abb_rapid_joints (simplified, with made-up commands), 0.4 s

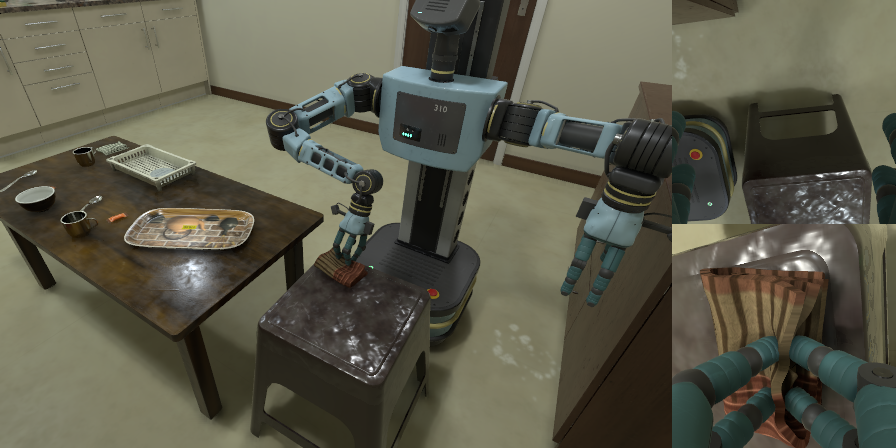R joints 75 31 -103 119 47 -83 -77, 411 -70 12, 36 -5 -93, -92 14 -36, 1, tips 19 -8 131, 19 9 131, -19 7 132, -19 -10 132. L joints 109 66 -91 77 -86 108 7, 489 446 277, 0 0 -100, 100 -9 0, 112, tips 19 66 131, 19 -66 131, -19 -66 131, -19 66 131. Torso joints 369. Camera 1128 350 705, -69 -44 -57, -54 84 1
T_ROB_R: MoveAbsJ [75.3,31.5,-102.8,118.8,47.5,-82.8,-77.2], v10, fine, tool0;
T_ROB_R: g_MoveTo 0.7;
T_ROB_R: Set_thumb [18.6,-7.6,131.1];
T_ROB_R: Set_index [18.6,9.3,131.4];
T_ROB_R: Set_middle [-18.6,7.1,131.7];
T_ROB_R: Set_ring [-18.6,-10.1,132.1];
T_ROB_L: MoveAbsJ [109.2,66.2,-90.6,77.2,-86.2,108.1,6.6], v10, fine, tool0;
T_ROB_L: g_MoveTo 111.7;
T_ROB_L: Set_thumb [18.6,66.1,131.0];
T_ROB_L: Set_index [18.6,-66.0,131.1];
T_ROB_L: Set_middle [-18.6,-66.0,131.1];
T_ROB_L: Set_ring [-18.6,66.1,131.0];
Set_torso [369.1];

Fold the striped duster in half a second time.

T_ROB_R: MoveAbsJ [75.3,31.5,-102.8,118.8,47.4,-82.8,-77.2], v10, fine, tool0;
T_ROB_R: g_MoveTo 31.0;
T_ROB_R: Set_thumb [18.6,-23.1,131.0];
T_ROB_R: Set_index [18.6,23.1,131.2];
T_ROB_R: Set_middle [-18.6,23.2,131.4];
T_ROB_R: Set_ring [-18.6,-23.2,130.9];
